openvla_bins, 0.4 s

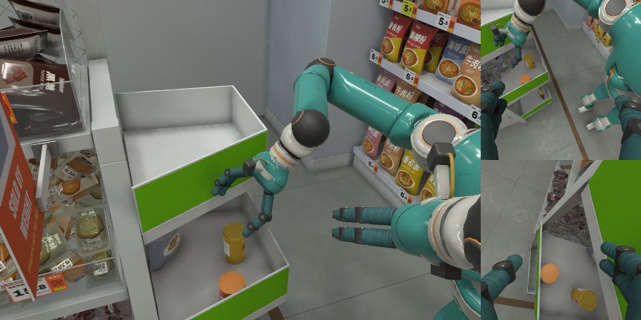R -13 104 841, -62 70 35, -53 -70 48, 94, tips 0 -56 146, 12 55 147, -12 55 147. L 197 84 490, 5 15 99, 100 6 -6, 126, tips 0 75 145, 12 -74 147, -12 -74 147. Camera 963, -1 -82 -57

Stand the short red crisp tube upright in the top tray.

117 187 160 120 148 169 191 128 128 128 128 128 128 128 128 128 128 128 128 128 128 128 255 128 128 128 128 128 128 128 128 128
